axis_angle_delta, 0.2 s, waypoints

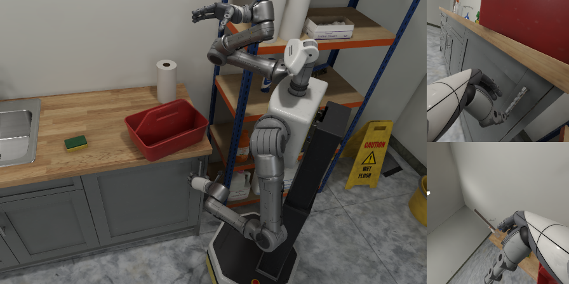R 426 48 1069, 19 97 -17, 98 -18 6, 104, tips 9 -10 133, 25 112 135, 7 113 135, -11 113 131. L 395 63 252, 34 -77 -54, -91 -41 1, 36, tips 14 -25 134, 25 -77 135, 6 -77 135, -11 -78 131. Camera -77 1084 1541, 28 -68 -68, -89 -46 9

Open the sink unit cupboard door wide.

right position: 0.0 0.0 0.0; rotation: 0.72 -0.70 0.03 0.1
left position: 0.7 -1.9 -0.6; rotation: 0.70 0.17 0.70 0.7; gripper: 3.6; thumb: 0.0 0.0 0.0; index: 0.0 0.0 0.0; middle: 0.0 0.0 0.0; ring: 0.0 0.0 0.0
